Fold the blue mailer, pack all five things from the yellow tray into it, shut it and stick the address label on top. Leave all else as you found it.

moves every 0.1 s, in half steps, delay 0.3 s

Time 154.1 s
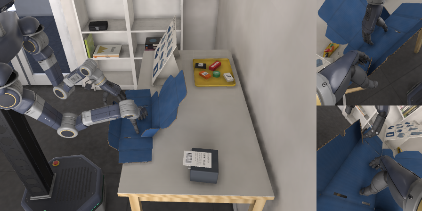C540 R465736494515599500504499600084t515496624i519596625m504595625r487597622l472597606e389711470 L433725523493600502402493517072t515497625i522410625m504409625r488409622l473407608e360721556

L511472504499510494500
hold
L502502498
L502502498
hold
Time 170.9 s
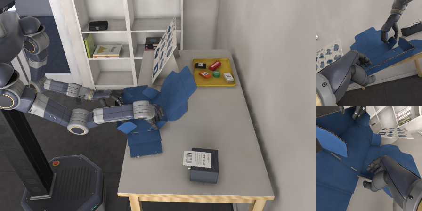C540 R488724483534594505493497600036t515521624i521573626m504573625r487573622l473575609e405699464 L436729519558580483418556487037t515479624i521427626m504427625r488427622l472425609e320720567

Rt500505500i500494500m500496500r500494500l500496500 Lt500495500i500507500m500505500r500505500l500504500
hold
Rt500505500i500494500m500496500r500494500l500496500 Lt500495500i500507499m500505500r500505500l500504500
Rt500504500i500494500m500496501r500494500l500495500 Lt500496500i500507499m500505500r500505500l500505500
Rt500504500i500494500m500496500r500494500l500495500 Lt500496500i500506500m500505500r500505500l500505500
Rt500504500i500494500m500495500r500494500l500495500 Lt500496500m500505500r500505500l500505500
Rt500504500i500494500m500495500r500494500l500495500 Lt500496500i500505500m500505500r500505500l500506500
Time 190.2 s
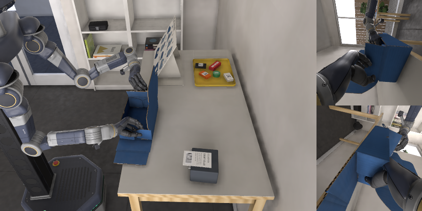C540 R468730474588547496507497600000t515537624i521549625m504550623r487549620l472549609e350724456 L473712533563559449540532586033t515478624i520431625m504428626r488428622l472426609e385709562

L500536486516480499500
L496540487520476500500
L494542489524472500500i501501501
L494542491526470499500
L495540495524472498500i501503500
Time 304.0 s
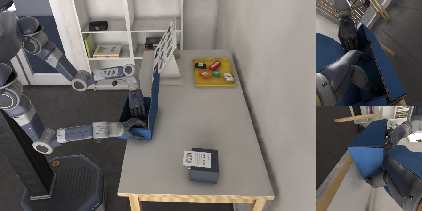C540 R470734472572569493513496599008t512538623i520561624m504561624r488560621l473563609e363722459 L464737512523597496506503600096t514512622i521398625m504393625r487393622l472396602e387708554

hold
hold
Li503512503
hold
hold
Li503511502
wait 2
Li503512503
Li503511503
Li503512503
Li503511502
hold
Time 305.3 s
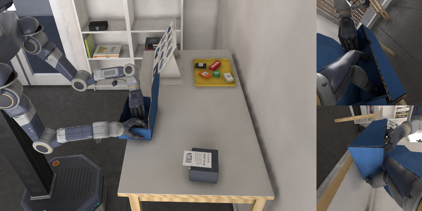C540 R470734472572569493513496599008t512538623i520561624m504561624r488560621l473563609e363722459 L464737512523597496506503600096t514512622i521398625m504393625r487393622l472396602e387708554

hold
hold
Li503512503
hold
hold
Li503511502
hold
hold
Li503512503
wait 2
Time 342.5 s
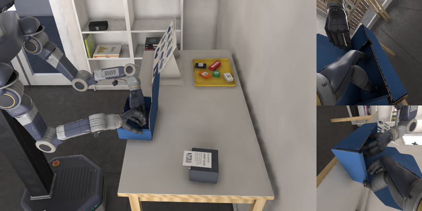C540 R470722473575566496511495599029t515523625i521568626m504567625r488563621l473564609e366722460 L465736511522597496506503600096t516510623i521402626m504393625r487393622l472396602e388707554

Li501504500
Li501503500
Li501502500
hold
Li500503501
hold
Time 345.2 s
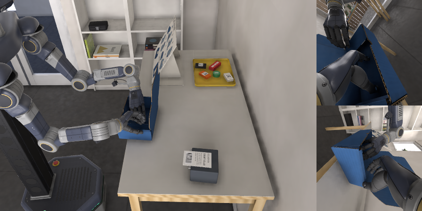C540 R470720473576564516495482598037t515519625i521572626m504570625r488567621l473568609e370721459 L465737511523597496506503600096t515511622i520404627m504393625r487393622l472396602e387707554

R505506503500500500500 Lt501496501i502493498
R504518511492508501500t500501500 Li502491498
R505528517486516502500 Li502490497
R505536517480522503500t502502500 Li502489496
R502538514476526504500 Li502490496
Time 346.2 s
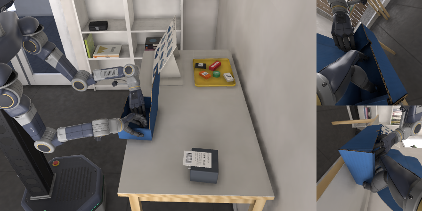C540 R471729475575566497509495600037t515519624i521572626m504570625r488567621l473568609e365722459 L465737512524597498505501600096t515509623i521398625m504393625r487393622l472396602e388707554

hold
Li502494498m500500501
Rt501502501 Lt502497501i501498499
Li500501500
Li499505502m501500501
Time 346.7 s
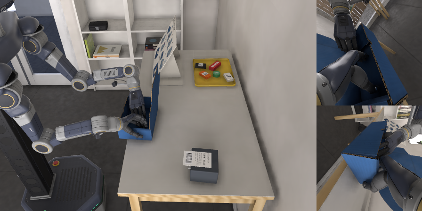C540 R470730476574566490514499599037t515519624i521572626m504570625r488567621l473568609e362723459 L465737511524597499505500600096t515510622i522389622m504394624r487393622l472396602e387707554

Li498506502
Li499505502m501499501
Rt500501499i500499499
Li500503501
Lm501498501
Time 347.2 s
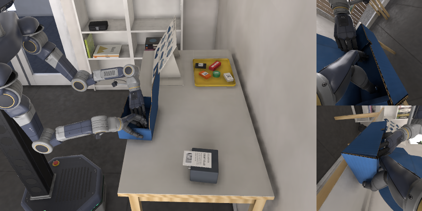C540 R470730476574566491514499599036t516520625i521572626m504570625r488567621l473568609e362723459 L465737511524597498505501600096t515511622i521392623m504395625r487393622l472396602e387707554

Ri500499500 Li500503501
Li500503501
Lt502497501
hold
Li500504501
Li499505501m501497500
Ri500499501 Lt503496501i499506502
Rt499501500 Li500509503m501496500
Li500510503
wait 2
Rt500502499i500500499 Lt503496501i500510503
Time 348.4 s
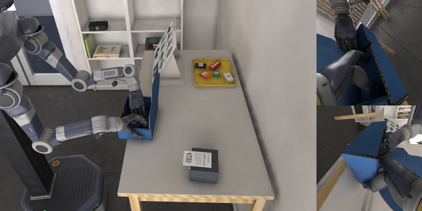C540 R470730476574566490514499599036t515519625i521571626m504570625r488567621l473568609e362723459 L465737511524597497505501600096t516511622i521395624m504395626r487393622l472396602e387707554

Li500511503
hold
Rt500501500 Li501510502m500500499
Lm500501499
Li501509502
Li501510502m499501500
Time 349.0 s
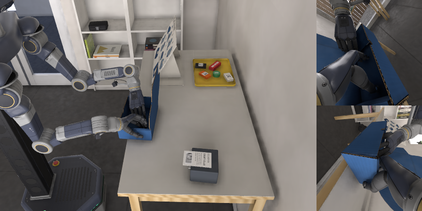C540 R470731476574566490514499599036t515520624i521572626m504570625r488567621l473568609e362723459 L465737511524597497506502600096t516512622i520397625m505392626r487393622l472396602e388707554

hold
Li501511503
Li501513503m500501500
Li502512503
hold
Rt500501501
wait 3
Ri500499501
hold
Rt500501499
hold
Ri500499499
hold
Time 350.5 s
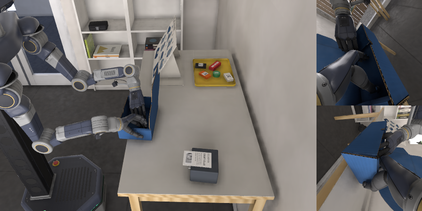C540 R470730476574566491513499599036t515520625i520572627m504570625r488567621l473568609e362723459 L465737511524597497505502600096t516512622i521397625m504394625r487393622l472396602e388707554

hold
hold
hold
Li502512503
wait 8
Rt501501500
hold
hold
hold
hold
hold
hold
R504504499t500502500i501498500m500496501r500496500l500496500 L497532509
R505508495t500501500 L497528509
R505510493498502500500m500495500r500496500l500495500
R505508493m500494500r500496500l500496500
R505508493m500494500r500496500l500496500
R505508491t500502500i500498500m500499500r500499500l499500500
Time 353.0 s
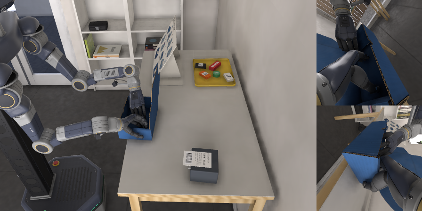C540 R471731475574566491514499599034t515520624i521571626m504567626r488564621l473565609e362723459 L465737511523597497505502600096t516512622i521397625m504394625r487393622l472396602e388707554

R503506493t501515497i499492498m500498498l500502500
R501502496500498500500t502528492i499485496m500494497l500502500
R501500496502496500500t503534487i499482494m501491496
Rt502524490
R500498500502498500500t502525489i499484494m501489496r500496500l500496500 Li501512502
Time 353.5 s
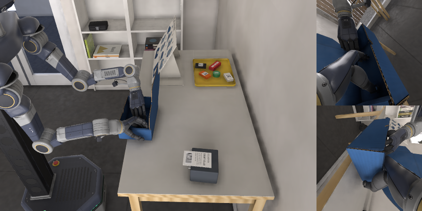C540 R472733473574566489514500599026t516525624i521567625m504563625r488560621l472562609e362723459 L465737511523597497505502600096t516512622i521397625m504394625r487393622l472396602e388707554

R500496500504496499500t502525489
Rt502525489i500485495m500489497r500496500l500496500
R500498500504496497500t502526488i500486495m500490496r500496498l500497500
Rt502527488i500487496m500490497r500495498l500497500 Li500513503
Rt502528487m500490496l500497500
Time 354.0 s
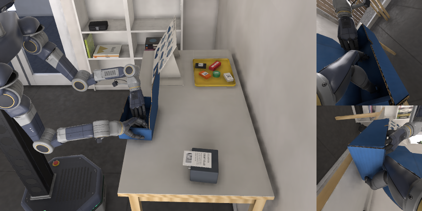C540 R472733472574567492513498599006t517537622i520558623m505558624r488558621l473560609e363722459 L465737511523597497505502600096t516512622i521397625m504394625r487393622l472396602e388707554

Rr501497499l500497500
Ri499488495m500490495 Li501512503
hold
hold
Rl501497499
hold
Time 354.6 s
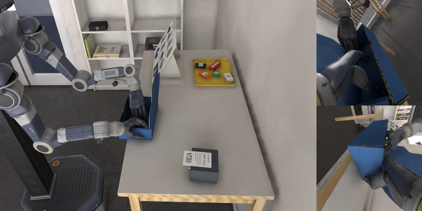C540 R472733472574567493511497599004t517537622i521555624m504556625r488557621l472556610e363722459 L465737511523597497506502600096t516512622i521397625m504394625r487393622l472396602e388707554

hold
hold
hold
hold
hold
hold
Rt501528486l502497499
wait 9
R500500502498498498500
R500502502496498499500t499524490i500491497r500498499l502498499
R500504502496498499500t499521491i500493497m500491496
R500506502496500499500t498518493i500494498m500492497r500499500
R500510502494500499500t498517493l501500500
R500514502494500499500t498516494i499495498
R502520502t499515494m501493496l500501500
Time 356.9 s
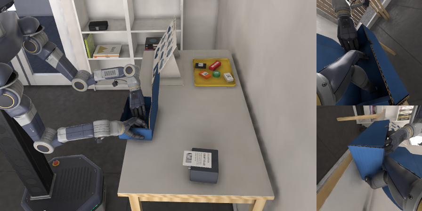C540 R472733472574567492511501599004t517537622i521556624m504556625r488556621l474556609e364722459 L465737511523597497506502600096t516512622i521397625m504394625r487393622l472396602e388707554

R502528502496500501500l498500500
R502534502t500514495i500495499m501493497l498501500
R502538502t502514495i500493498m501494498r500498499l499500500
hold
R502536502
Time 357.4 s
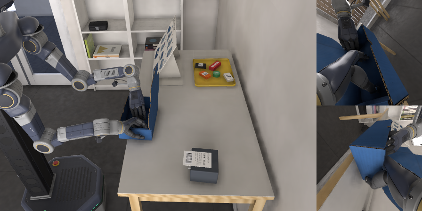C540 R471733472574567489511504599004t515537622i520556624m504556625r488556621l474556609e364722459 L465737511524597497506502600096t516512622i520397625m504394625r487393622l472396602e388707554

hold
Rr500499500
Rm500495498
Li502511502
hold
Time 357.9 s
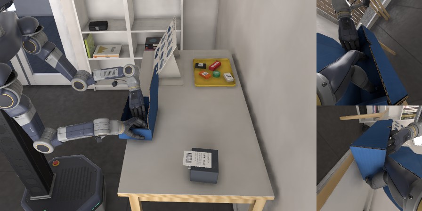C540 R471734472573567488512504599004t514536622i521556624m504556625r488556621l473556609e364722459 L465737511524597497505502600096t515511622i520398625m504394625r487393622l472396602e388707554

hold
Li503511503
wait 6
Li502510502
hold
hold
hold
hold
hold
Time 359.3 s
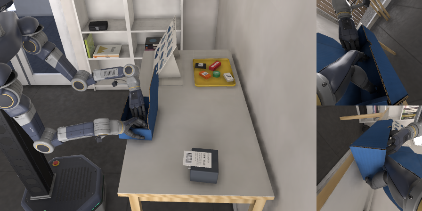C540 R471734472573567488512504599004t514536622i521556624m504556625r488556621l473556609e364722459 L465737511524597496505502600096t515511622i521398625m504394625r487393622l472396602e388707554

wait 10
Li503511502
hold
hold
Li502511503
Li502511503
Li502510502
Li502510502
hold
hold
hold
hold
hold
hold
hold
hold
hold
Li501510502
hold
hold
hold
Rt502508498i500496499m500497499
Rt500501500i500499500m500499500r500499500
Rt500499500i500501500m500501500r500501500l500501500
Rt500498500i500503500m500503500r500503500l500503500
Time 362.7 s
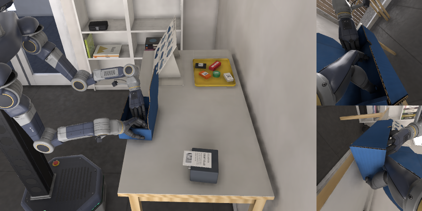C540 R471734472573567488512504599005t514536622i521556624m504556625r488556621l473556609e364722459 L465737511524597496506502600096t515511622i521399625m504394625r487393622l472396602e388707554

Rt501498500i500504500m500504500r500505500l500505500
Rt501495500i500507500m500509500r500509500l500507500
Rt501492501i500507501m500509500r500509500l500508500
Rt501495501i500506501l500509500
Rl500506500
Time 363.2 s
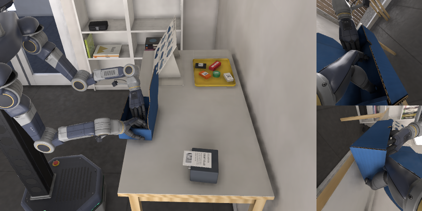C540 R471735472572569488512504599012t514532623i521560624m504559625r488560621l472560609e364722459 L465737511524597496506502600096t515511622i521398625m504394625r487393622l472396602e388707554

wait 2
Ri500501500
R502522498 Li502510502
R502504498503500491500
R502482498507502493500
R497454496511502496500
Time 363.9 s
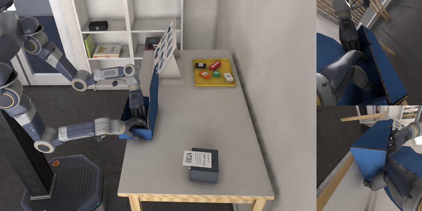C540 R471735473572569488512505599026t515526624i521567625m504567625r487567621l472570609e365722459 L465737511524597496506502600096t515511622i521398625m504394625r487393622l472396602e388707554

R492432499516500499500 Li501511503
R487420498517500505500
R489424494520500511500 Li500510502
R495444485524500512500
R502468475529504513500e534488506 Li500509502
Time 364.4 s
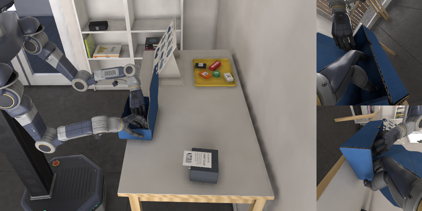C540 R470725472572569493513496599026t515526624i521567625m504567625r488567621l472570609e366722459 L465737511523597496506502600096t516511622i522399625m504394625r487393622l472396602e388707554

R505484469533508514500
R508492466535510514500
R510496462533510513500
R508496462533510513500
R508496462535510514500 Li500509502
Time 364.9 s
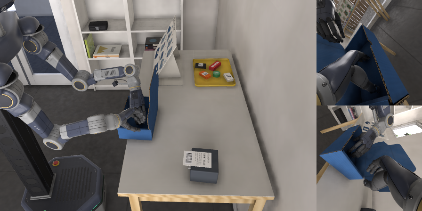C540 R469712467564576509518474595026t515526624i521567625m504567625r488568621l472570609e376719460 L465737511523597496506502600096t516511622i522399626m504394625r487393622l472396602e388707554

R508496464535510514500
R508496464533510513500
R508496464533510513500
R510496462533510514500 Li499508502
R512496463533510513500
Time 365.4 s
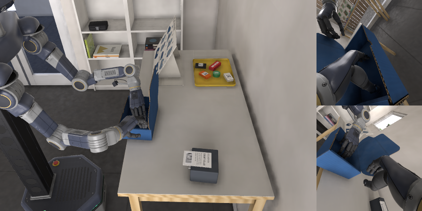C540 R471711457556578529531448579026t515526624i521567625m504567625r488568621l473570609e381717458 L465737511523597496506502600096t516511622i521399626m504394625r487393622l472396602e388707554

R517496469532512511500
R529498481529514505500 Li500507501
R549496502522516496500
R549498526513514492500 Li500506501
R523500549505510495500
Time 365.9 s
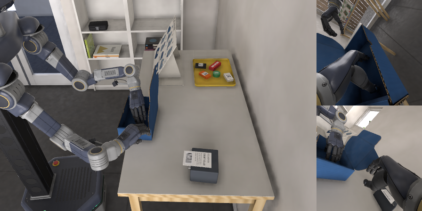C540 R473709448550572548545431556026t515526624i521567625m504567625r488568621l473570609e387714455 L465737511523597496506502600096t516511622i521399626m504394625r487393622l472396602e388707554

R489502555500506498500 Li500508502
R458498540500506498500
R443500534500506500500 L497528505i501508502
R445500546498508500500i501502500 Li501508502
R456498559498514500500 Li502508502
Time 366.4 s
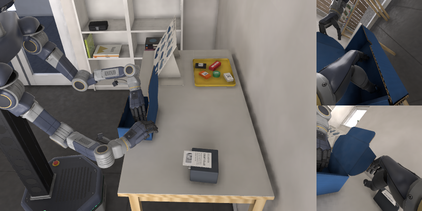C540 R480708455558564550548423542026t515526624i520567625m504567625r488568621l473570609e383716460 L465737511523597497506502600096t516511622i520399625m504394625r487393622l472396602e388707554

R469500566498524500500 Li502509502
R484500570498532500500
R500502567500534500500i501503501
R512502559500534498500
R518500546500530498500 Li503509502
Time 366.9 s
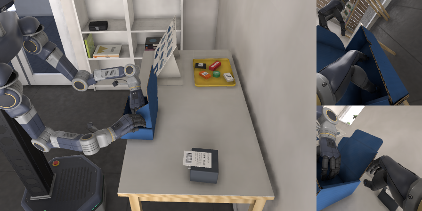C540 R468708466564565542554424536025t515526624i521566625m504567625r488568621l473570609e358723461 L466737511523597496506502600096t516512622i520399626m504394625r487393622l472396602e388707554

R522500535500524498500
R526500530500522498500
R541500525500522498500
R556500519500520498500 Li503509502
R550500509498516500500
